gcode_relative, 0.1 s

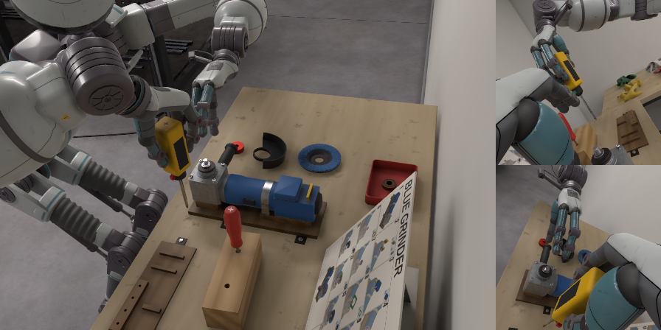R 557 -345 289, 0 0 -100, 35 94 0, 35, tips 22 30 153, 34 85 154, 9 85 154. L 543 -148 192, 4 -61 -79, -7 79 -61, 119, tips 21 13 152, 34 -129 154, 9 -130 155. Base. Camera 908 -952 817, -25 72 -65, 96 25 -9

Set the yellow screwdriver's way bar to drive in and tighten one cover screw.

T1 G91 G1 X-3.1 Y17.5 Z0.1 A0.0 B-0.1 C6.7 S20.4
